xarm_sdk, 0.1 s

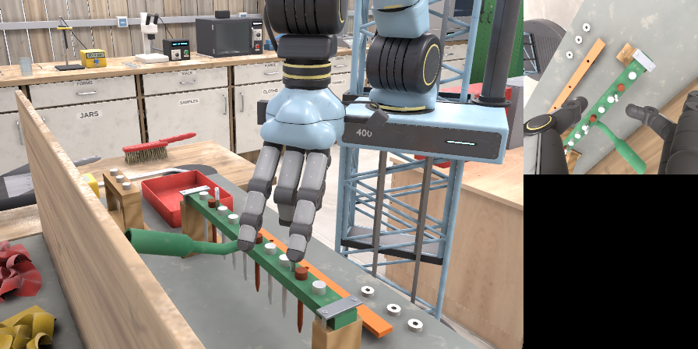R 652 -41 213, 0 0 -100, 100 2 0, 63, tips 0 -52 176, 30 124 158, 0 34 161, -30 124 157. Camera 1210 144 495, -85 -38 -36, -40 92 -1
arm.set_servo_cartesian([651.9, -40.8, 213.0, 179.8, 0.0, 91.3])
arm.set_gripper_position(350)
arm.move_thumb(0.0, -52.1, 175.7)
arm.move_index(30.3, 124.0, 157.7)
arm.move_middle(0.0, 33.9, 161.4)
arm.move_ring(-30.3, 124.3, 156.9)

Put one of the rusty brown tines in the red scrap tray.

arm.set_servo_cartesian([672.4, -35.1, 200.8, 179.8, 0.0, 69.3])
arm.set_gripper_position(245)
arm.move_thumb(0.0, -41.1, 165.7)
arm.move_index(30.3, 125.2, 157.3)
arm.move_middle(0.0, 23.9, 160.4)
arm.move_ring(-30.3, 124.7, 156.5)
